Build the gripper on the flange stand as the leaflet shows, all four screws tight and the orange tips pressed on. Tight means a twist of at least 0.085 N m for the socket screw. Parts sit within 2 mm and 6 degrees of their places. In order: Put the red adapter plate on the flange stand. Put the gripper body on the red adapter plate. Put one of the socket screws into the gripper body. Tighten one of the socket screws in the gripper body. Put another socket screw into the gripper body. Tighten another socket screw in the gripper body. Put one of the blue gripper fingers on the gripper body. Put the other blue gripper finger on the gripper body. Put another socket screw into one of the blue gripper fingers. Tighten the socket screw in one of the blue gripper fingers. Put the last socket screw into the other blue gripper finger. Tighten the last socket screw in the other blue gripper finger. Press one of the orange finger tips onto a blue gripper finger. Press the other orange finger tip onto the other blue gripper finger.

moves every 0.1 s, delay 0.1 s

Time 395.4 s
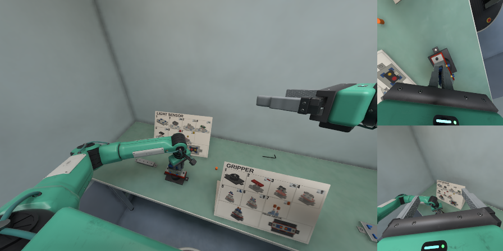C540 R547530316448531580585510551110e637581275 L486661351500600502421501439009e396604327 E515540

L500499501500477500515
L501499502500453500505
L501499502500442500500
L501499502501442500500
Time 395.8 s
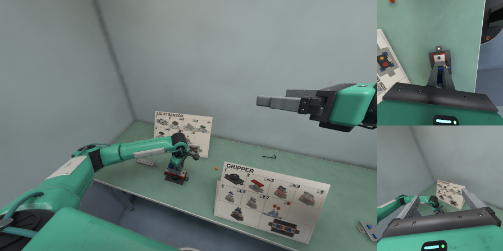C540 R547530316448531580585510551110e637581275 L486661352500600501453501412014e397606325 E515540

L501499502501443500500
L500499502501447500500
L500499501500465499500
hold
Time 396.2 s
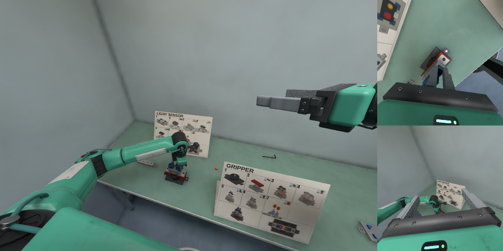C540 R547530316448531580585510551110e637581275 L486661353499600501529501404014e399612323 E515540

L499499499
hold
hold
hold
L501499498500523501486
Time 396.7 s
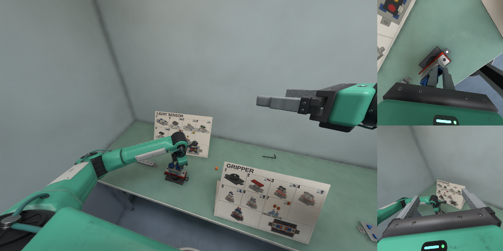C540 R547530316448531580585510551110e637581275 L486661354500600501534501406014e399613322 E515540

L501499496500546501500
L499499496500557500500
L498499496500558500500e496487506
L497499496500558500500
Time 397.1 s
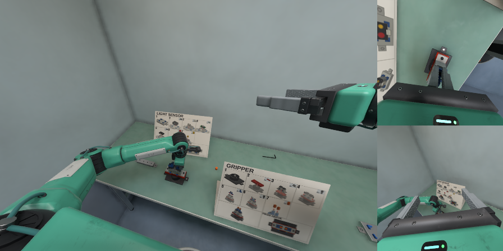C540 R547530316448531580585510551110e637581275 L486661353500600501481501402009e398608324 E515540

L497499497500554501500
L498499498500534501500
L499499499500513500500
hold
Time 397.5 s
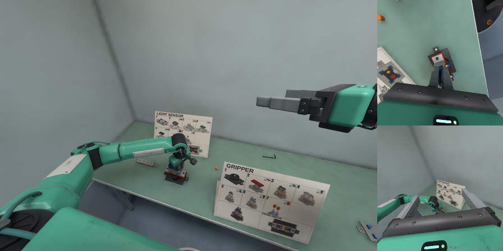C540 R547530316448531580585510551110e637582275 L486661352500600502422501437009e396604327 E515540

hold
L501499500500476500515
L502499502500453500505
L502499502500443500500
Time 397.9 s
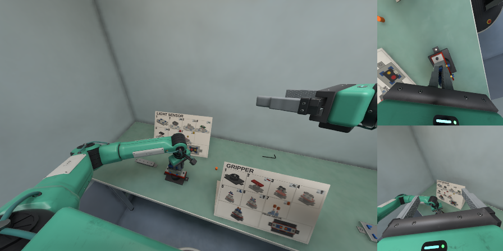C540 R547530316448531580585510551110e637582275 L486661352500600502429501430009e396605326 E515540

L501499502500443500500
L500499502501442499500
L499499502501446500500
L500500500500465500500
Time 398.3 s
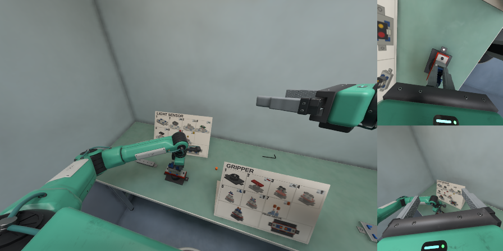C540 R547530316448531580585510551110e637581275 L486661353500600501504501400014e398611323 E515540

hold
L500499500501498500500
hold
L499499499
